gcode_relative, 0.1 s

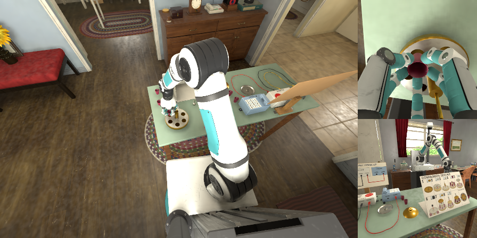R 549 183 76, 0 0 -100, -52 -86 0, 30, tips 0 -22 146, 22 -7 146, 14 19 146, -13 19 146, -21 -7 147. Base. Camera 10 180 836, 52 -6 -85, -12 -99 0

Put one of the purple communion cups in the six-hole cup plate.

G91 G1 X-0.4 Y0.2 Z-8.3 A0.0 B0.0 C0.0 S14.9
